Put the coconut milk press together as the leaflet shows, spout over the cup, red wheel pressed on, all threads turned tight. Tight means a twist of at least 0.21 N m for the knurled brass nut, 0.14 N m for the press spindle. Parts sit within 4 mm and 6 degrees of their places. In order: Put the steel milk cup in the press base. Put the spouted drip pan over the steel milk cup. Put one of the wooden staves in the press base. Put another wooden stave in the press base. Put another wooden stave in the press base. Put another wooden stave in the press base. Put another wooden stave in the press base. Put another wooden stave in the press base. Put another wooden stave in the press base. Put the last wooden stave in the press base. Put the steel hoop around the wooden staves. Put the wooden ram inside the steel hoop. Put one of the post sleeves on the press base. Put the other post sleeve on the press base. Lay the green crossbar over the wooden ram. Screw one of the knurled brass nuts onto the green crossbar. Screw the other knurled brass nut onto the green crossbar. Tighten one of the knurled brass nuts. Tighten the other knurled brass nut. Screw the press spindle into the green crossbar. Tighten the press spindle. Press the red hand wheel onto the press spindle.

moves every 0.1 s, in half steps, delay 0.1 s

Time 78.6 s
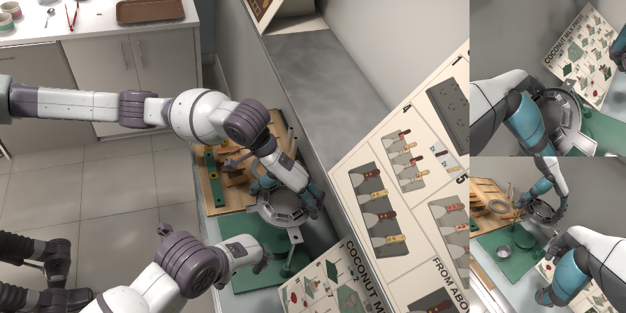C549 R506694337500600500584500555065t521515653i530600655m506601654e406665242 L537695383503600499407503538119t522525645i530361648m506364651e431688461

hold
Lm500510502
hold
L500496500498500502500
L500498502493500505500
L498500502490500506500
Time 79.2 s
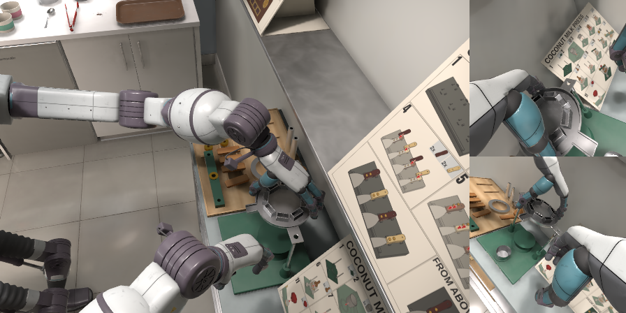C549 R506694337500600500584500555065t521515653i530600655m506601654e406665242 L537695383502600498407503538119t522526645i530361648m506364652e431688461

R500500500 L498502502
L500502500
L500504500
L498508500
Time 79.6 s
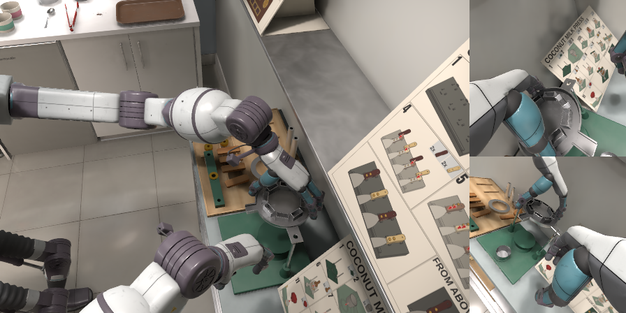C549 R506694337500600500584500555065t521515653i530600655m506601654e406665242 L537695383500600494407502538119t522526645i530361648m506364652e431689461

L498510500
L500510500
L500510500
L500510500
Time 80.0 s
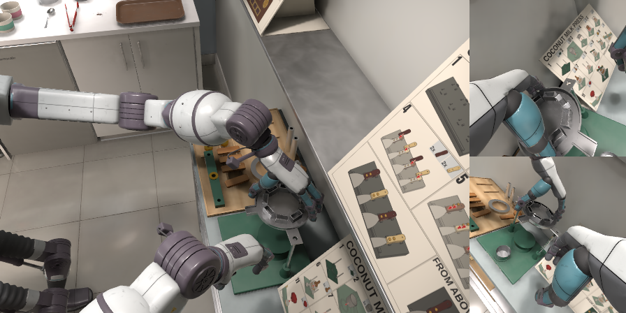C549 R506694337500600500584500555065t521515653i530600655m506601654e406665242 L537698383500600494407502538119t522526645i530361648m506364652e431691461

L498510500
L498508500
L498508502
L500508502i498512504
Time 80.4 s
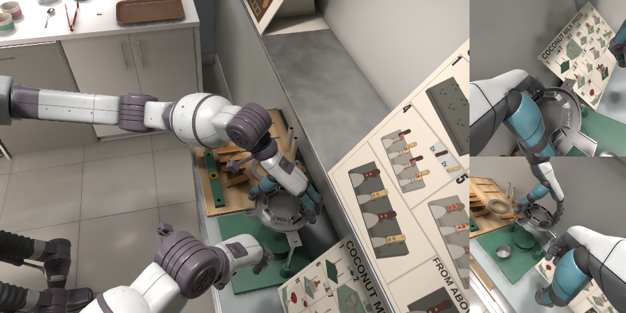C549 R506694337500600500584500555065t521515653i530600655m506601654e406665242 L537700383500600494407502538119t522526645i530361648m506364652e430692461

L500508500
L500508500
L498510500
hold
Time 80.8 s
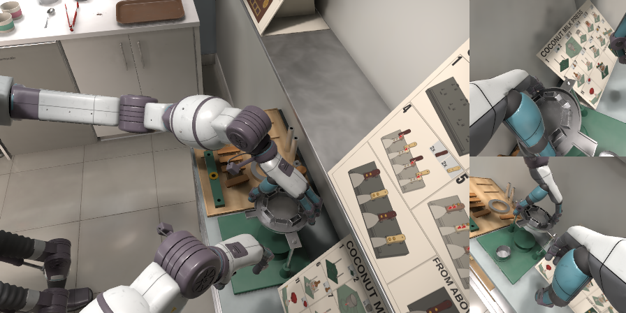C549 R506694337500600500584500555065t521515653i530600655m506601654e406665242 L537703383500600494407502538119t522526645i529362648m505364652e430694462

L500502500
hold
hold
hold
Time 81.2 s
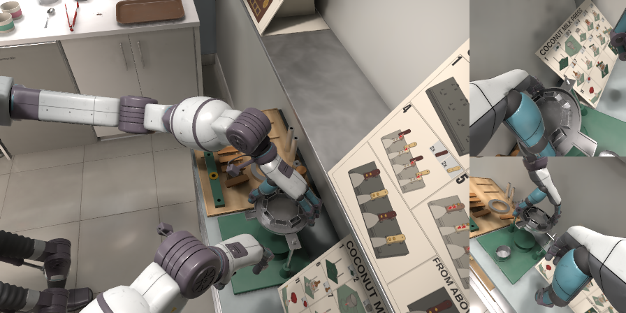C549 R506694337500600500584500555065t521515653i530600655m506601654e406665242 L537704383500600494407502538119t522526645i529362648m505364652e430694462

hold
L498518500
L498542500502500498500
L498566500
L500572500
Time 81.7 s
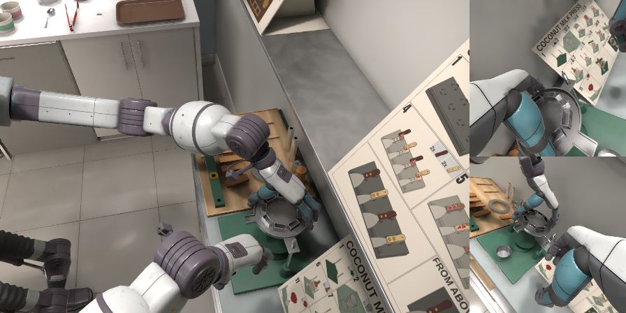C549 R506694337500600500584500555065t521515653i530600655m506601654e406665242 L537710383500600495407502538119t522526645i529362648m505364652e429697462

L500578500e487538505
L500576500e487534505
L500574500i500512504e485536503
L498572500e486536499
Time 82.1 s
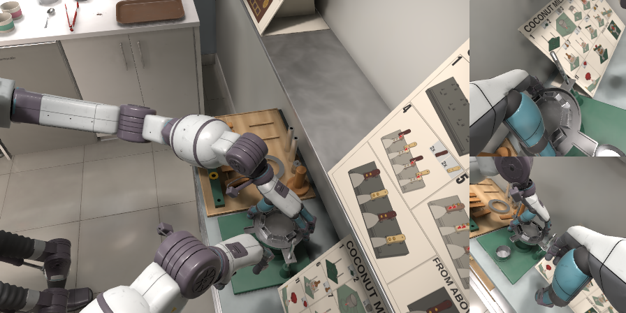C549 R506694337500600500584500555065t521515653i530600655m506601654e406665242 L537726383500600495407502538119t522526645i529362648m505364652e426705463

L498558500e490528500
L500538500
L500516500
hold
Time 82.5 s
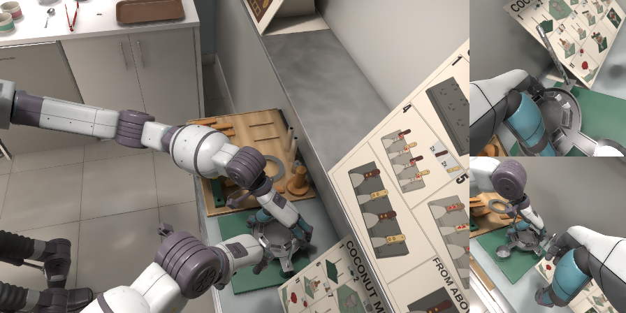C549 R506694337500600500584500555065t521515653i530600655m506601654e406665242 L537737383500600495407502538119t522526645i530362648m506364652e424711463

hold
hold
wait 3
L498496500
hold
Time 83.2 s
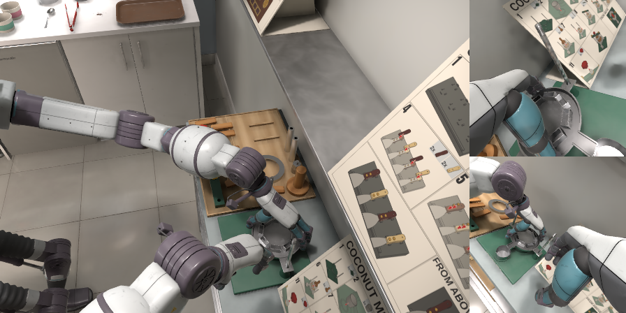C549 R506694337500600500584500555065t521515653i530600655m506601654e406665242 L537737383500600495407502538119t522526645i530362648m506364652e424711463

L498498500
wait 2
Lt500496502i500506502m500505501
L500496500t501500500i500500501m500501500
Lt500500499i500499500m500499500
Lt500500499i500500499m500499499
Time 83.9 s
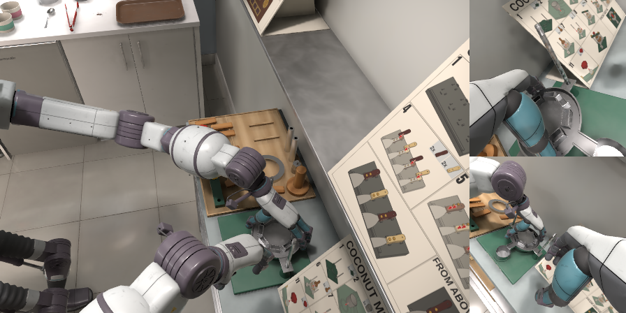C549 R506694337500600500584500555065t521515653i530600655m506601654e406665242 L537737383500600495407502538119t523527645i530360648m506363652e424711463

Lt499501499i500500499m500499499
Li500499499m500499499
Lt498505497i500495496m500495496
L500496500t499507495i500492493m500490491
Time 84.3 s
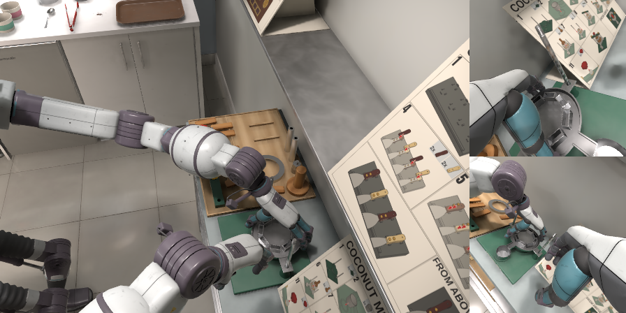C549 R506694337500600500584500555065t521515653i530600655m506601654e406665242 L537737383500600495407502538119t522529644i530359647m505361650e424711463

L500476500t500505497i500494496m500490492
L500452500t500501499i500497498m500494496
L500440500t500499500m500499499
L498446500
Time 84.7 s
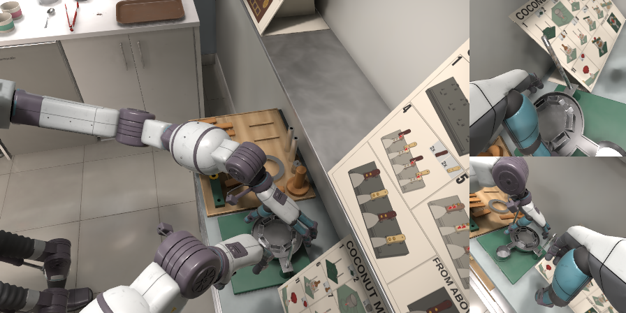C549 R506694337500600500584500555065t521515653i530600655m506601654e406665242 L537730383500600495407502538119t522534640i530352642m505351642e425709463

L500466500
Lt501500500
hold
hold
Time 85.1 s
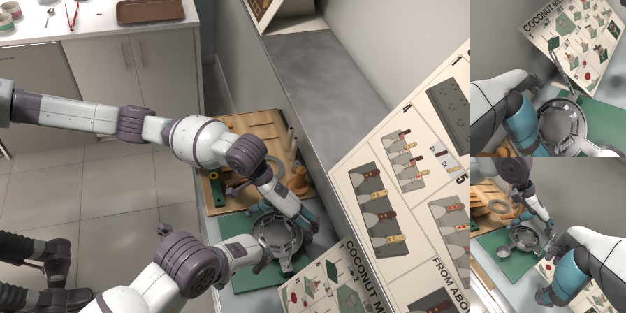C549 R506694337500600500584500555065t521515653i530600655m506601654e406665242 L537725383500600495407502538119t520532641i530353642m505352642e426705462

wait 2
Ri499502500m500499500
Rt500494501i497509501m500488497
Rt500483501i495518501m501464475
Rt500476499i493524498m502458452
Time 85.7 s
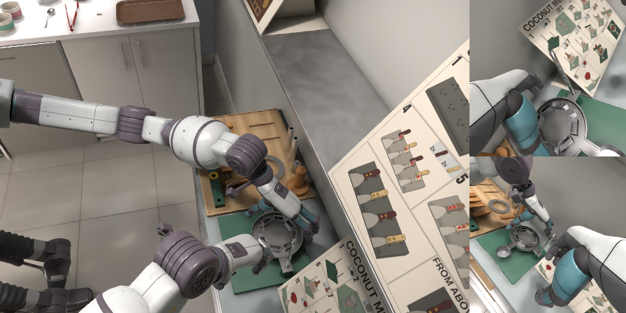C549 R506694337500600500584500555067t521513654i529604655m506597654e406665242 L537725383500600495407502538119t521532641i530353642m505352642e426706462

Rt500479497i494517497m503474453
Ri497510497m502490471
Rm501499487
Rm500498492
